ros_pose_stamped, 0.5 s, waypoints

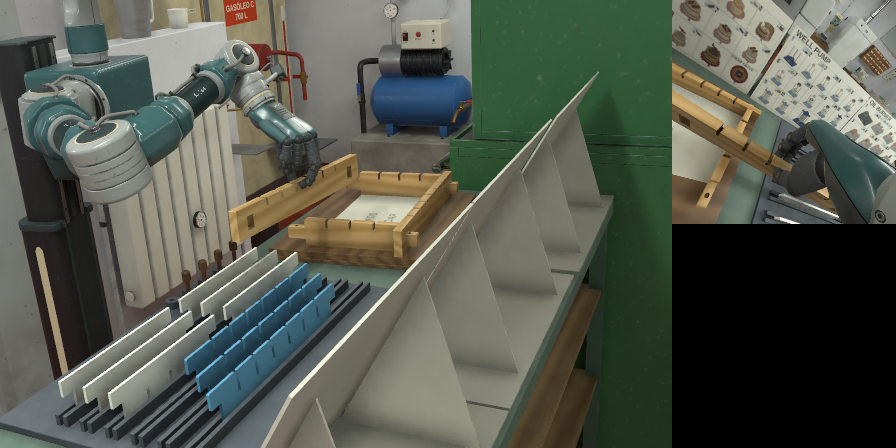R 495 -111 172, 2 -1 -100, 96 -29 2, 9, tips 15 34 124, 24 58 125, 7 59 125, -10 42 56, -22 41 51. Base. Camera 939 -1341 551, -28 90 -34, 96 27 -7
pose: {position: {x: 0.4949, y: -0.1106, z: 0.1718}, orientation: {x: 0.802, y: 0.597, z: 0.005, w: 0.009}}
gripper: {position: 0.0092}
thumb: {thumb_x: 0.0148, thumb_y: 0.0344, thumb_z: 0.1238}
index: {index_x: 0.0238, index_y: 0.0583, index_z: 0.1254}
middle: {middle_x: 0.0068, middle_y: 0.0589, middle_z: 0.1245}
ring: {ring_x: -0.0105, ring_y: 0.0423, ring_z: 0.0561}
little: {little_x: -0.0220, little_y: 0.0411, little_z: 0.0510}
base: {forward: 0.0000, left: 0.0000, turn_left: 0.000}

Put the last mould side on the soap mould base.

pose: {position: {x: 0.4912, y: -0.1046, z: 0.1717}, orientation: {x: 0.802, y: 0.597, z: 0.004, w: 0.007}}
gripper: {position: 0.0000}
thumb: {thumb_x: 0.0178, thumb_y: 0.0603, thumb_z: 0.1130}
index: {index_x: 0.0210, index_y: 0.0441, index_z: 0.1203}
middle: {middle_x: 0.0052, middle_y: 0.0473, middle_z: 0.1186}
ring: {ring_x: -0.0107, ring_y: 0.0425, ring_z: 0.0559}
little: {little_x: -0.0212, little_y: 0.0403, little_z: 0.0516}
base: {forward: 0.0000, left: 0.0001, turn_left: 0.000}
